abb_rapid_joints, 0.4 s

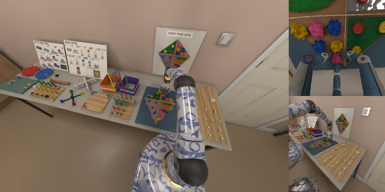R joints -11 64 2 61 -2 55 -44, 650 134 772, 0 1 -100, 53 85 1, 30, tips 0 -24 146, 20 11 146, -20 12 146. Torso joints 503. Base. Camera 12 170 1519, 58 15 -80, 25 -97 0
MoveAbsJ [-11.4,64.0,2.3,60.9,-1.9,55.1,-44.1], vmax, fine, tool0;
g_MoveTo 30.2;
Set_thumb [0.0,-23.5,146.4];
Set_index [19.5,10.7,146.4];
Set_middle [-20.4,11.6,146.0];
Set_torso [502.9];
Set_base [0.0,0.0,0.0];

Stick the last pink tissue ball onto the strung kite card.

MoveAbsJ [-10.6,57.5,2.6,64.5,-2.0,58.0,-44.6], vmax, fine, tool0;
g_MoveTo 50.0;
Set_thumb [0.0,-35.7,146.4];
Set_index [30.8,17.5,146.4];
Set_middle [-30.8,17.8,146.0];
Set_base [0.1,0.2,0.0];
